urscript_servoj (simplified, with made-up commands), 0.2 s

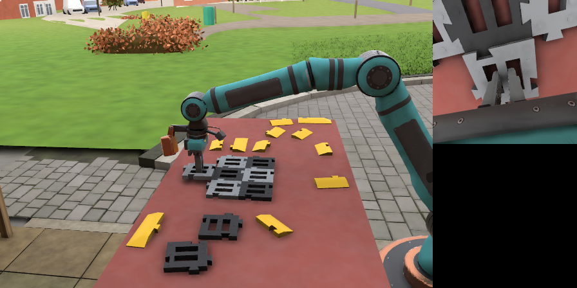R joints -7 25 80 0 74 0, 892 103 826, 0 0 -100, -11 99 0, 13. Base. Camera 468 1278 1407, 27 -89 -37, -96 -28 -4
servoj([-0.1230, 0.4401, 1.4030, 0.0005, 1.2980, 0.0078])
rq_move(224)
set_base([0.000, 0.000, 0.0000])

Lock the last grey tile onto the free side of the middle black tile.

servoj([-0.1231, 0.4412, 1.4134, 0.0003, 1.2854, 0.0076])
rq_move(255)
